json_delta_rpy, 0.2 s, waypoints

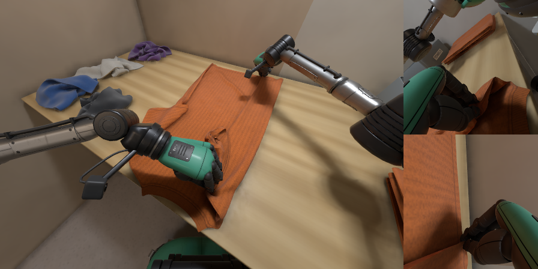R 822 -291 28, 28 -51 -81, 94 34 11, 0, tips 14 45 123, 23 52 126, 5 45 124, -13 47 121, -27 49 109. L 313 -17 34, -10 -37 -92, 27 88 -39, 0, tips 16 -43 123, 21 -51 126, 3 -47 125, -13 -47 122, -28 -49 109. Base. Head 0 34. Camera 214 0 346, 62 0 -78, 0 -100 0

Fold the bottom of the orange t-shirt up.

{"right": {"position": {"x": -0.7, "y": -0.6, "z": -0.1}, "thumb": {"thumb_x": 7.4, "thumb_y": 39.1, "thumb_z": -25.4}, "index": {"index_x": -4.8, "index_y": -26.9, "index_z": -14.4}, "middle": {"middle_x": 0.2, "middle_y": -8.7, "middle_z": -5.5}, "ring": {"ring_x": 0.0, "ring_y": -0.2, "ring_z": -0.1}, "little": {"little_x": -0.3, "little_y": 0.4, "little_z": 0.0}}, "left": {"position": {"x": -0.2, "y": 0.8, "z": -2.2}, "rotation": {"roll": -0.1, "pitch": 0.0, "yaw": -0.1}, "thumb": {"thumb_x": 5.5, "thumb_y": -39.4, "thumb_z": -25.2}, "index": {"index_x": -3.2, "index_y": 27.7, "index_z": -14.9}, "middle": {"middle_x": 2.4, "middle_y": 11.1, "middle_z": -7.1}, "ring": {"ring_x": 0.0, "ring_y": -0.5, "ring_z": 0.0}, "little": {"little_x": 0.0, "little_y": -0.7, "little_z": 0.0}}, "base": {"forward": 0.0, "left": -0.2, "turn_left": 0.0}}
